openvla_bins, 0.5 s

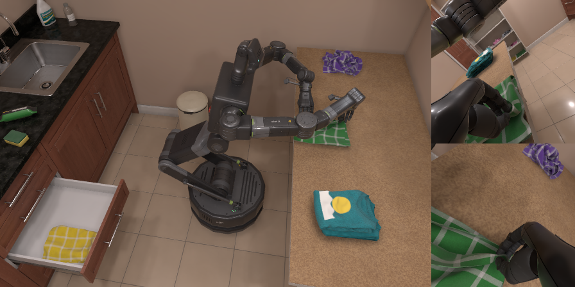R 659 -120 1754, -3 81 59, 25 -56 79, 0, tips 17 43 121, 21 57 124, 4 58 124, -13 55 122, -27 56 109. L 455 -140 1782, 0 86 52, 10 -51 85, 0, tips 15 -45 122, 21 -57 125, 4 -53 123, -12 -52 122, -28 -53 109. Base. Camera 2130, -3 -65 -76

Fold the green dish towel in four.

133 126 132 128 128 128 0 128 128 128 128 128 128 128 128 128 128 128 128 128 128 128 124 120 139 117 127 129 0 128 127 128 128 128 128 128 128 128 128 128 128 128 128 128 128 128 128
